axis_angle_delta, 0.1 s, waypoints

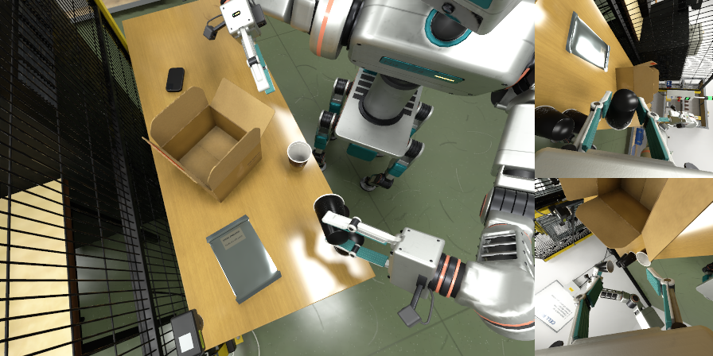R 491 -341 252, 56 63 -55, -61 -13 -78, 94. L 743 -76 204, -11 -89 -45, -37 -38 85, 52. Camera 881 -150 721, -34 -18 -92, -41 91 -3

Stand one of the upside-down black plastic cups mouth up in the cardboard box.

right position: 4.2 2.8 0.3; rotation: 0.53 0.61 -0.59 20.1
left position: -2.9 -3.9 0.6; rotation: -0.05 0.84 0.54 20.5; gripper: 5.2
